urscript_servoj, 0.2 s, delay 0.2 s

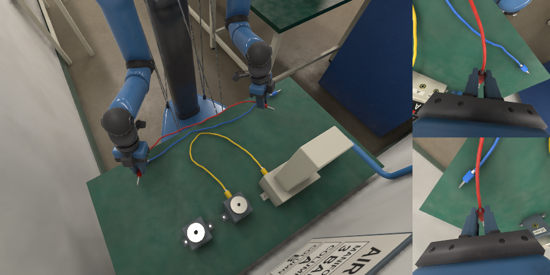R joints 28 -6 120 -2 -99 4, 396 -389 95, 21 -14 -97, 54 84 -1, 17. L joints -23 -8 122 -13 -105 49, 394 133 95, 22 14 -97, -51 86 1, 17. Torso joints 675. Base. Camera 720 -290 767, -41 21 -89, 51 86 -3
servoj([0.4827, -0.1011, 2.0912, -0.0285, -1.7344, 0.0744]) # right
rq_move(210) # right
servoj([-0.4046, -0.1450, 2.1344, -0.2224, -1.8297, 0.8601]) # left
rq_move(210) # left
set_torso([0.675])
set_base([0.000, 0.000, 0.0000])

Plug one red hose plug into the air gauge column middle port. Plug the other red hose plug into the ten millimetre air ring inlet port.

servoj([0.2976, 0.0632, 1.8646, 0.0424, -1.6738, -0.1476]) # right
rq_move(255) # right
servoj([-0.4437, 0.1103, 1.8073, -0.1491, -1.6964, 0.5469]) # left
rq_move(255) # left
set_base([0.000, 0.000, -0.0001])
